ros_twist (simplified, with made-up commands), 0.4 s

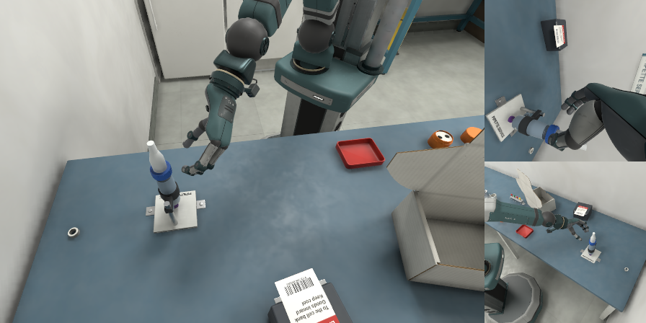R 685 98 185, 58 -42 -69, 57 82 -2, 52, tips 15 13 125, 21 80 126, 4 80 125. Base. Camera 865 390 576, -47 -41 -78, -66 75 0

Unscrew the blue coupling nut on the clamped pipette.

twist: {linear: {x: 0.076, y: -0.050, z: -0.035}, angular: {x: -0.05, y: -0.01, z: -0.08}}
gripper: {position: 0.053}
thumb: {thumb_x: 0.000, thumb_y: 0.000, thumb_z: 0.000}
index: {index_x: 0.000, index_y: 0.000, index_z: 0.000}
middle: {middle_x: 0.000, middle_y: 0.000, middle_z: 0.000}
cmd_vel: {linear: {x: 0.000, y: 0.000}, angular: {z: 0.000}}
